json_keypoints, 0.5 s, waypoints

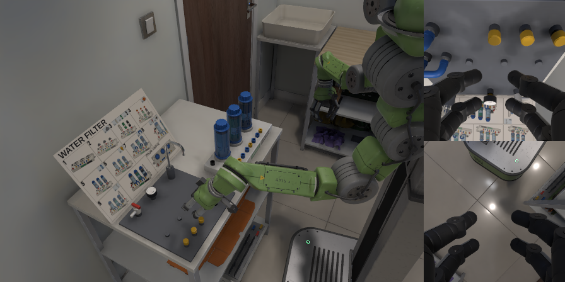R 191 -426 -5, -15 22 -96, 83 56 -1, 38, tips 18 -27 147, 18 27 146, -18 27 147, -18 -27 147. L 530 286 105, 56 -10 -82, 18 98 1, 28, tips 18 22 147, 18 -22 147, -18 -22 147, -18 22 147. Base. Camera 224 837 912, 29 -69 -66, -94 -34 -5
{"right": {"points": [209.2, -452.1, 110.8, 166.9, -442.5, -4.7, 214.4, -410.0, -5.1], "thumb": [18.3, -26.7, 146.8], "index": [18.4, 26.9, 146.3], "middle": [-18.4, 26.9, 146.7], "ring": [-18.4, -26.7, 147.1]}, "left": {"points": [462.8, 297.8, 203.6, 534.4, 309.8, 105.1, 525.8, 262.5, 104.9], "thumb": [18.2, 22.1, 146.6], "index": [18.4, -21.9, 146.6], "middle": [-18.4, -22.1, 146.7], "ring": [-18.4, 21.5, 146.7]}, "base": [0.0, 0.0, 0.000]}

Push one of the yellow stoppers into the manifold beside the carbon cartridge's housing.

{"right": {"points": [205.8, -450.9, 112.0, 163.9, -441.5, -3.7, 211.7, -408.8, -3.9], "index": [18.4, 27.1, 146.7], "middle": [-18.4, 26.8, 146.8], "ring": [-18.4, -26.6, 147.2]}, "left": {"points": [459.2, 299.2, 201.9, 531.3, 311.3, 103.8, 522.7, 263.6, 103.5], "thumb": [18.2, 22.3, 146.7], "index": [18.4, -22.2, 146.7], "middle": [-18.4, -22.2, 146.7], "ring": [-18.4, 21.7, 146.7]}, "base": [-1.7, 0.1, 0.000]}
